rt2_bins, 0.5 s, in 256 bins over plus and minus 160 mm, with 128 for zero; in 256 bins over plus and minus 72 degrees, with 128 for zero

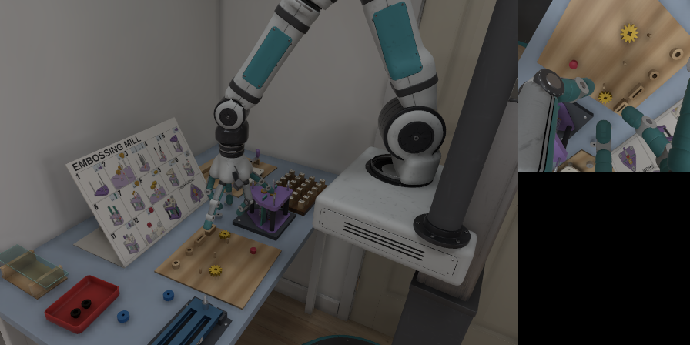R 409 157 171, 0 -1 -100, 99 -14 0, 42, tips 0 -29 146, 112 -36 129, 17 24 146, -17 23 146, -113 -36 129. Base. Camera -65 792 686, 47 -75 -46, -83 -55 5

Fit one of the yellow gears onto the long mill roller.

0 122 180 68 128 127 66 187 128 128 128 128 128 128 128 128 128 128 128 128 128 128 128 128 128 128
